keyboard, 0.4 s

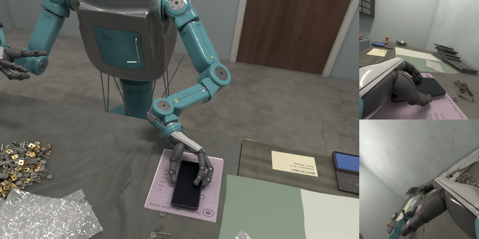R -404 445 778, 99 -3 -10, -10 -2 -100, 96, tips 15 -12 123, 21 106 124, 4 106 125. L 46 632 513, -9 50 -86, -98 12 18, 56, tips 16 -11 124, 21 -72 125, 3 -92 126. Camera 1396, 3 64 77, 100 -4 0

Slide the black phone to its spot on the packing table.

L> a43 r26 w26 i1 e3 x14
